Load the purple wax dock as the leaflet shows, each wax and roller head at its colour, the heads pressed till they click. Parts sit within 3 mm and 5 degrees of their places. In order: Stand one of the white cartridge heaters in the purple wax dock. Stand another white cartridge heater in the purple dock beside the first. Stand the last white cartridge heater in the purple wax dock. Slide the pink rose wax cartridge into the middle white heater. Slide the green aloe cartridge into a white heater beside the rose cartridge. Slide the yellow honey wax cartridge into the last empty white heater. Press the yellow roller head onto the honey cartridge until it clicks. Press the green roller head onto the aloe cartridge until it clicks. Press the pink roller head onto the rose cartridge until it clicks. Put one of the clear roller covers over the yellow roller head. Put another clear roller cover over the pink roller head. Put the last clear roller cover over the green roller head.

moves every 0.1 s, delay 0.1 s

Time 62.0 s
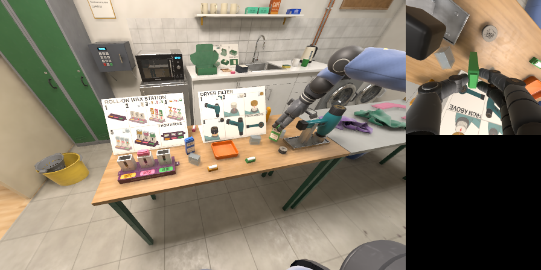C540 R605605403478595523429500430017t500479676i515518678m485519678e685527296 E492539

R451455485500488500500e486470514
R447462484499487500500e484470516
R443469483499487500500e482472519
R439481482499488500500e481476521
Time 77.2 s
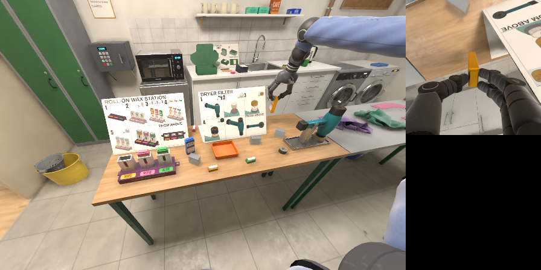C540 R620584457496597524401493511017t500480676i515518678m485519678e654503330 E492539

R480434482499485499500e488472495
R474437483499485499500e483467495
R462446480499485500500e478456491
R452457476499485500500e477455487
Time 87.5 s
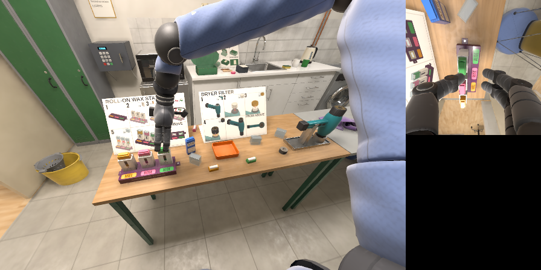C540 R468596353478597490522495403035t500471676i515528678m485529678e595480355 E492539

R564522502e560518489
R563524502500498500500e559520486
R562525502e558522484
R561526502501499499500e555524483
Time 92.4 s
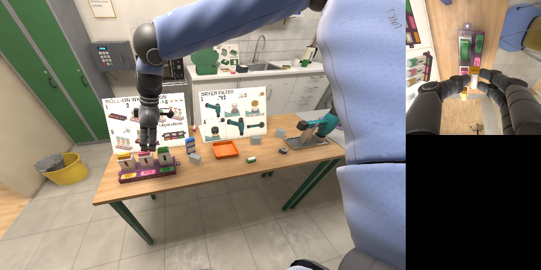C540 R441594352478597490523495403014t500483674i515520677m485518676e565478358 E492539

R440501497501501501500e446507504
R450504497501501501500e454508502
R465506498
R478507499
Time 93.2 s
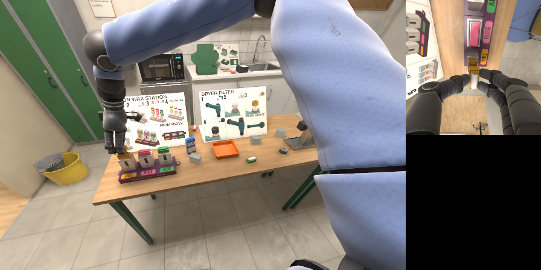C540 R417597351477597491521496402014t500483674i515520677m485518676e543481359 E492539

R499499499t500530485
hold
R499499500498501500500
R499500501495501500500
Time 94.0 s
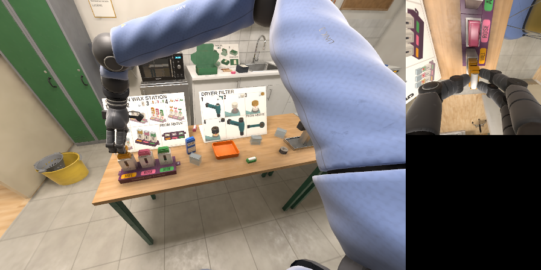C540 R417599352477596482520487403014t500483674i515520677m485518676e544486362 E492539

R499510499500500500500
R499508499
R499508499
R499509499
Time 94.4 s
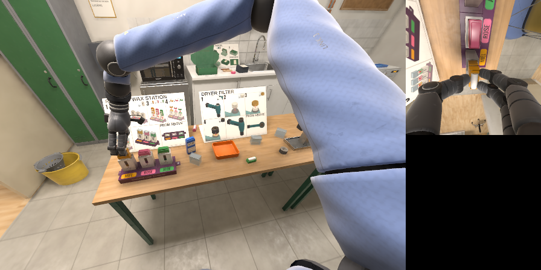C540 R417603352477596482520486403014t500483674i515520677m485518676e544488364 E492539

R499510499
R500514499
R500515499t500531483i500472488e497507503
hold
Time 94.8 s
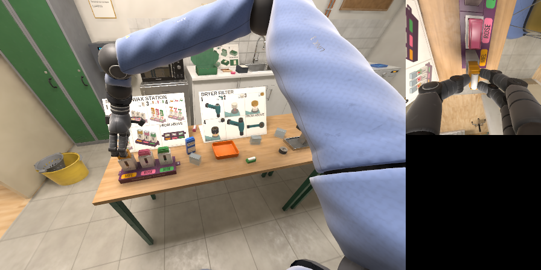C540 R417604352476595482520487403014t500483674i515520677m485519676e543490365 E492539

hold
R500506499
R500500499t500523488i500478491m500480492
R499500499t500508497i500492498m500493498
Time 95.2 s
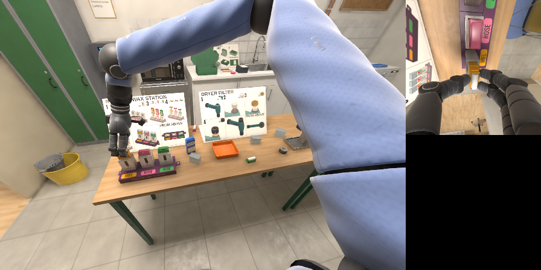C540 R417603352477595481520486403014t500483674i515520677m485519676e544489364 E492539

Rt500499500i500501500m500501500
R500500498t500498500i500502500m500502500
Rt500498500i500503500m500503500
Rt500497500i500503500m500503500
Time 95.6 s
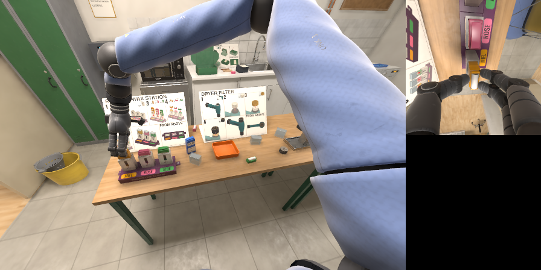C540 R417603352477596482520486403019t500480674i515523677m485521676e544488364 E492539

Rt500493501i500505500m500506501
Rt500492502m500507501
Rt500493502i500503501m500505501
Rm500502501
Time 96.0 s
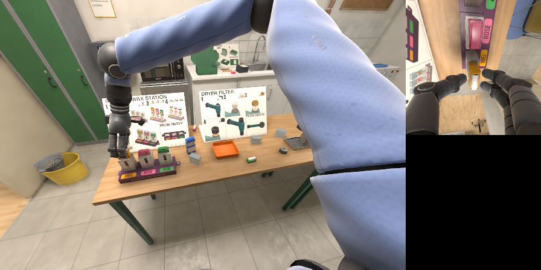C540 R417603352477596482520487403033t500472676i515528677m485528677e544488364 E492539

hold
hold
R500492499
R504484500
R518478503
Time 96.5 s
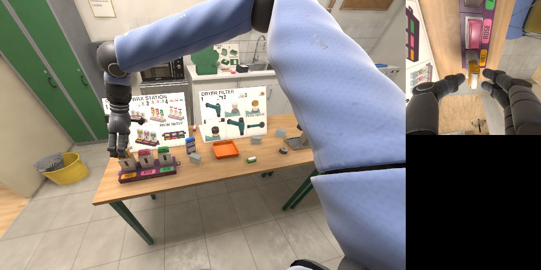C540 R418600352477596482520487403035t500471676i515529678m485528678e545487363 E492539

R534478504e535486495
R550484505501499500500e548487495
R559492506e555492496
R563498506501498499500e559498496
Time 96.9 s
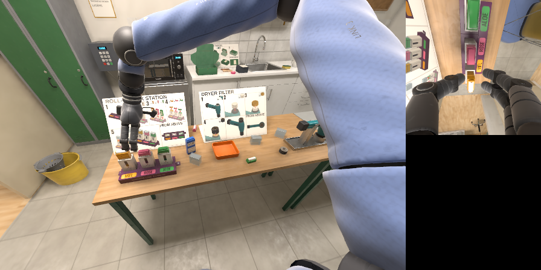C540 R437594355476596483521488403035t500471676i515529678m485528678e564482361 E492539

R563500506501498499500e558500493
R562502505e558501491
R562503505501499499500e558502489
R562506505501498499500e557505488
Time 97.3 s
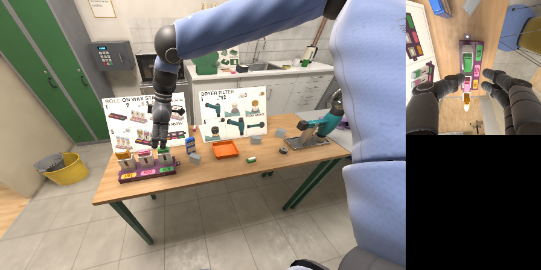C540 R463595358477596484523490403035t500471676i515529678m485528678e589482357 E492539

R562508506e556507486
R562509506501499499500e556508484
R561510506501498499500e554510482
R562511505501498499500e554512480
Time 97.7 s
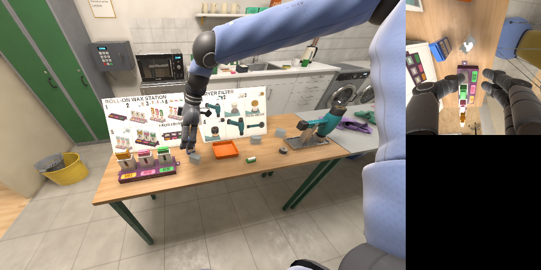C540 R490599361477596485525491404035t500471676i515529678m485528678e614485351 E492539

R561512505501499499500e552514479
R561511506501499499500e551515477
R561512506501498499500e550516475
R561512506e548517472
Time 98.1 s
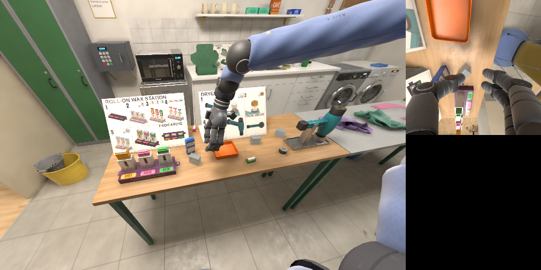C540 R516605363477596486527493404035t500471676i515529678m485528678e636492341 E492539

R562512506502499499500e547519470
R561511505502499499500e545521469
R561511506e542521469
R561513506501499498500e540523469
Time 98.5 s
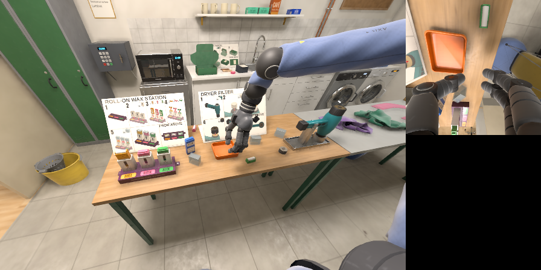C540 R542610366476596487528494404035t500471676i515529678m485528678e656500327 E492539

R558514506501498499500e537526470
R551514505501498499500e534533475
R542513504e529533480
R529512502501500498500
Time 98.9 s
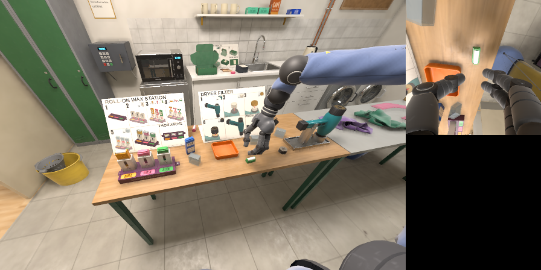C540 R563617369476596488530495405035t500471676i515529678m485528678e670513316 E492539

R517510501
R506506500
hold
hold
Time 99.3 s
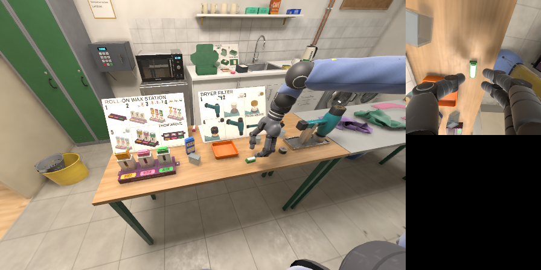C540 R568620369478597488530495405035t500471676i515529678m485528678e673516314 E492539

hold
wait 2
R500497499
hold
R499498499
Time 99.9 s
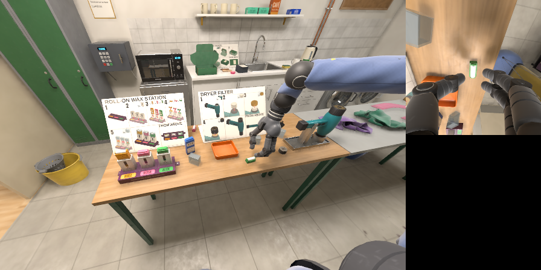C540 R569620369478597488530495405035t500471676i515529678m485528678e673516314 E492539

hold
hold
R498504499
R497510498
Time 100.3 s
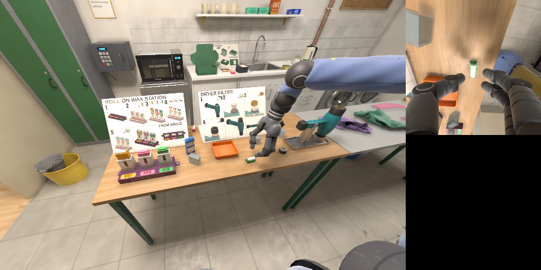C540 R568620369478597488530495405035t500471676i515529678m485528678e672516315 E492539

R495518496
R494523496501500500500e501516506
R494522496e503522506
R495517497t500502501i500497500m500497500
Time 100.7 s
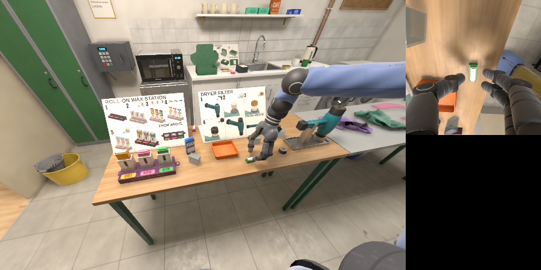C540 R567628368478597489530496405035t500471676i515529678m485528678e672521318 E492539

R496512497t500505499i500495499m500495499
R497508498t500502500i500498500m500498500
R498503498
hold
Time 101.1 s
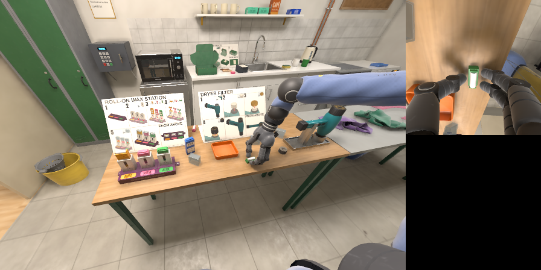C540 R565634368478597489530496405029t500474676i515525678m485525678e672524319 E492539

hold
Rt500503500i500496500m500496500
Rt500504500i500495500m500495500
Rt500504500i500495500m500495500
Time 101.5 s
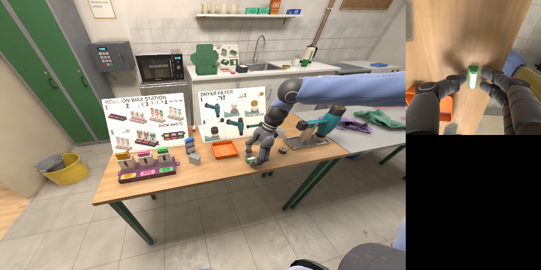C540 R565634368478597489530496405025t500476676i515523678m485523678e672524319 E492539

R499500499t500504500i500495500m500495500
Rt500504500i500495500m500495500
Rt500499500i500495500m500495500
R499500500t500506498i500495498m500495498
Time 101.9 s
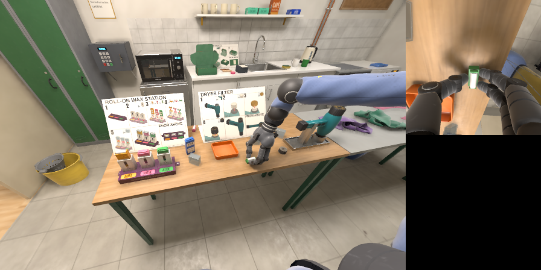C540 R565634368478597489530496405019t500478677i515520678m485519679e672524319 E492539

Rt500521491i500484494m500485494
Rt500535482i500475488m500475488
Rt500537479i500472487m500472486
Ri500471486m500471486
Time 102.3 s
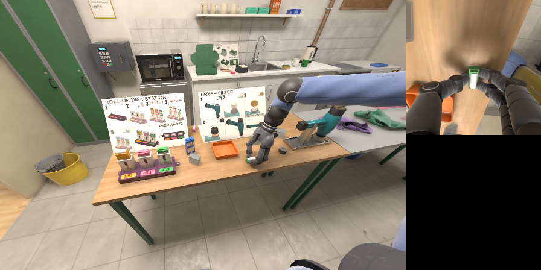C540 R565634368478597489530496405014t500481675i515519678m485517677e672524319 E492539

Ri500470486
hold
Rt500534481
hold
R499498499
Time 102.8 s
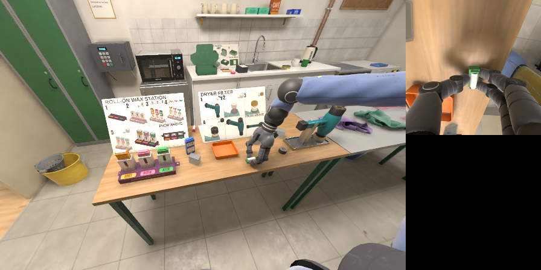C540 R565634368478597489530496405014t500482675i515519678m485517678e672524319 E492539

R499492498
R496485498t500532483i500471487m500473487
R483476497500500500500t500528486i500475489m500477489
R467470497t500524489i500478491m500479491
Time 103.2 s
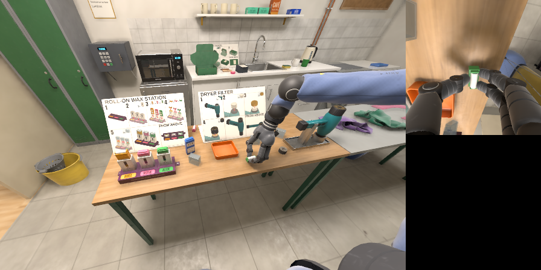C540 R563629367478597489530496405014t500482675i515519678m485517678e671522319 E492539

R453468496500501500500e474475523
R446470495500502500500e467473527
R443472495t500528486i500475489m500477489e464475529
R442474495500501501500t500532483i500472487m500474487e463477528
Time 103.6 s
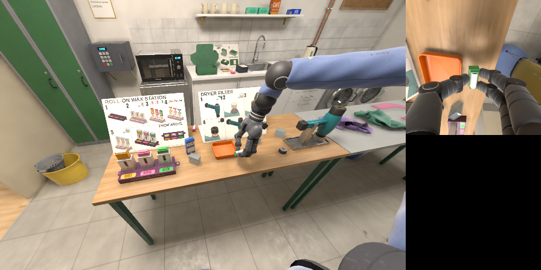C540 R542616366478597490528496404014t500481675i515519678m485517678e657509331 E492539

R441476495500502501500t500535481i500470485m500471486e461478528
R440478495e459480528
R439478495499502501500t500532482i500471486m500473487e456482528
R439479495e455483525
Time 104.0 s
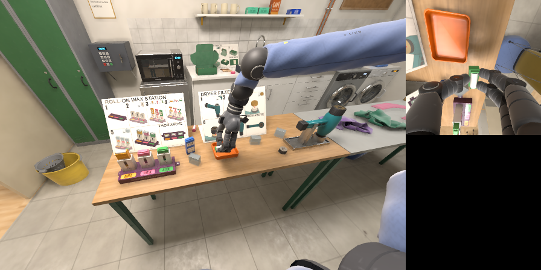C540 R517607364478597490526496404014t500482675i515519678m485517678e638499343 E492539

R440480495500502501500t500534481i500470485m500471486e455484523
R439480494e452485522
R439482494500502501500i500469485e451487521
R438485495e449489520
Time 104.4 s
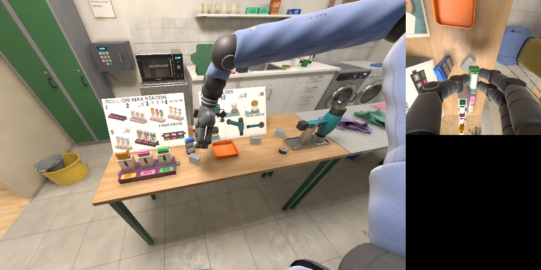C540 R492599362478597490524495403014t500482675i515519678m485517678e616491353 E492539

R438488495500502501500t500531484i500472487m500474488e448492519
R439491495e448494517
R446495495501501501500
R456498496501501501500t500534482i500469485m500471486
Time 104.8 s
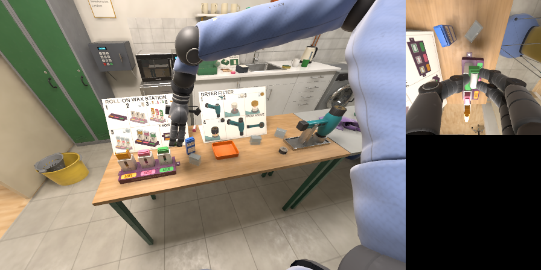C540 R467596360478597490522495403014t500482675i515519678m485517678e593487359 E492539

R469502497
R480504498t500532483i500471486m500472487
R491503499t500527487i500475489m500476490
R497501499t500524489i500477490m500479491
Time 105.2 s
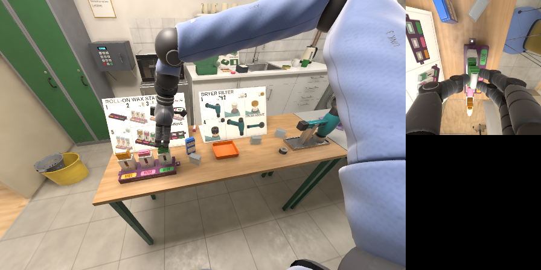C540 R458597359477597491521496402014t500482675i515519678m485517678e585488362 E492539

hold
hold
hold
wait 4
R499500500497500500500
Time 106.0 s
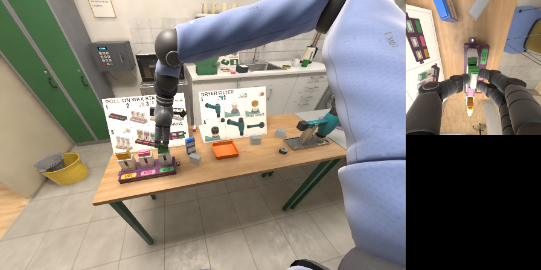C540 R458597359477597491521496402014t500481675i515519678m485517678e585488362 E492539

R499501501494500501500
R499503502494500501500
R499504501496500501500
R499506500497500500500e501505502
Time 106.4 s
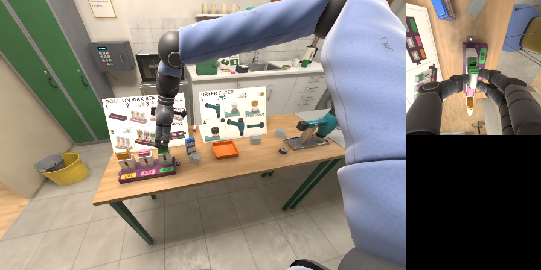C540 R458599360476596484521490403014t500481675i515519678m485517678e586492364 E492539

R499508499e500505502
R499508498
R499507498
R500509499
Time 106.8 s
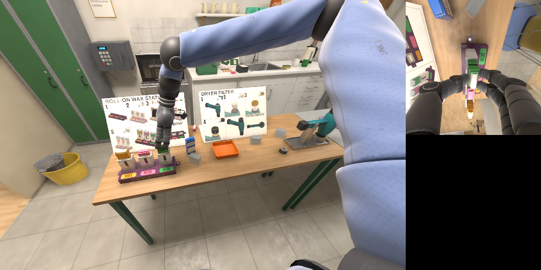C540 R458602360476595482521487403014t500481675i515519678m485517678e586493365 E492539

R500510499
R500512499t500525488i500476489m500478490
R499515499t500530484i500475489m500475489
R499515499t500533481i500472487m500473487
